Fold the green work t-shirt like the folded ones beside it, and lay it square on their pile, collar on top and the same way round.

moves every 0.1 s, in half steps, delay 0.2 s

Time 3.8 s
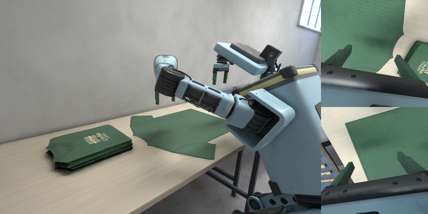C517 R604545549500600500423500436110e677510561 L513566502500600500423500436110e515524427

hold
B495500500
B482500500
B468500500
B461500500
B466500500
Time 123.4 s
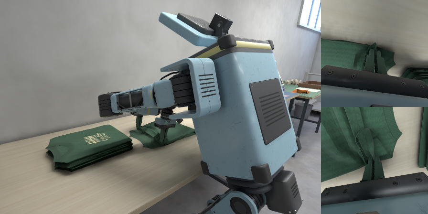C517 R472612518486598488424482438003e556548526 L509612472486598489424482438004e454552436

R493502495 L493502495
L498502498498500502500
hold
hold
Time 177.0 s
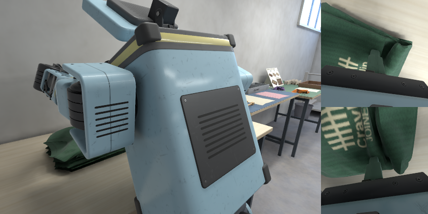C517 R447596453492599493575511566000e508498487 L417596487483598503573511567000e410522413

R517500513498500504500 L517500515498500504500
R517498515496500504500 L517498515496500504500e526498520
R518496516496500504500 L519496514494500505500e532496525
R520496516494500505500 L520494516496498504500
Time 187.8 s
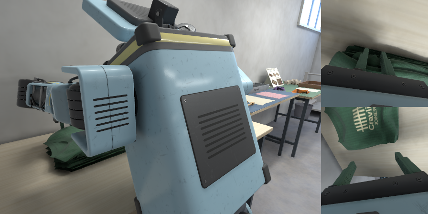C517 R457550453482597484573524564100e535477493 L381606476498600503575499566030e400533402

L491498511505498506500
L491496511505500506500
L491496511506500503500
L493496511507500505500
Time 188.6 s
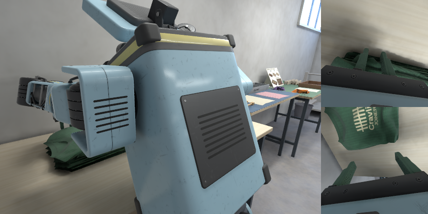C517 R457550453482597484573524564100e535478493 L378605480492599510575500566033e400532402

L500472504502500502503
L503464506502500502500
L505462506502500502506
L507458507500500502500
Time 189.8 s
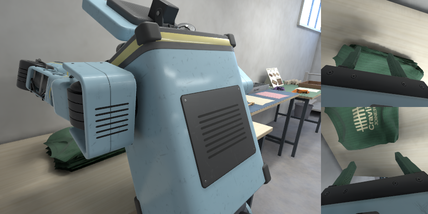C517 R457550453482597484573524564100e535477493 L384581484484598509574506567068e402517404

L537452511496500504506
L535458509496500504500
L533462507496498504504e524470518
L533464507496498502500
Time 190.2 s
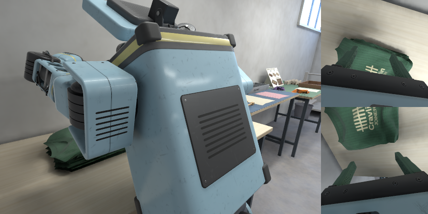C517 R457550453482597484573524564100e535477493 L394569488480598505573512567083e407511408

L531466505496500500503
L528470503496500500500
L529472505496500502504
L529474505496500502500
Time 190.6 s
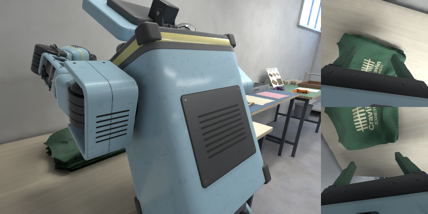C517 R457550453482597484573524564100e535477493 L401561489478597502572515568090e411506411

L528478503496500500500
L524480502496500500500
L522482502496500502505
L520484502
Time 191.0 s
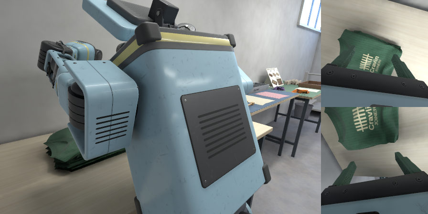C517 R457550453482597484573524564100e535477493 L407555490477597499572518567094e416503414

L518486500
L516488501498498500500
L514490501
L508494501
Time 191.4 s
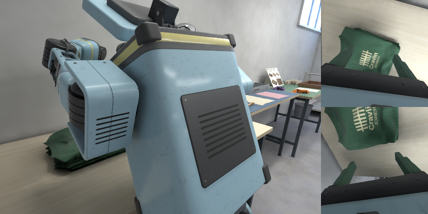C517 R457550453482597484573524564100e535477493 L411552490476597498572520567099e418502415

hold
hold
hold
hold
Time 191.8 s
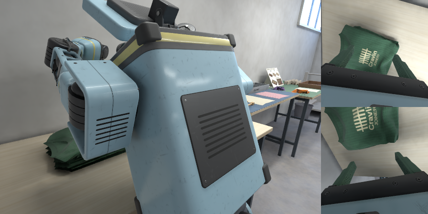C517 R457550453482597484573524564100e535477493 L413550491476597497571520567099e420501416

hold
hold
hold
hold
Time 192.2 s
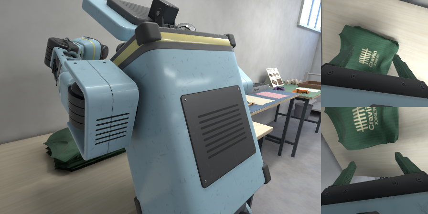C517 R457550453482597484573524564100e535477493 L413550491476597497571520567099e420501416

hold
hold
hold
hold
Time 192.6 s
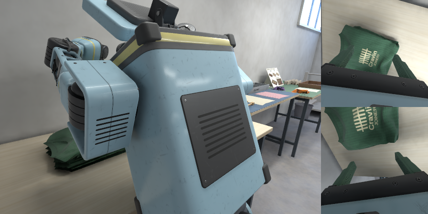C517 R457550453482597484573524564100e535477493 L413550491476597497571520567099e420501416

done
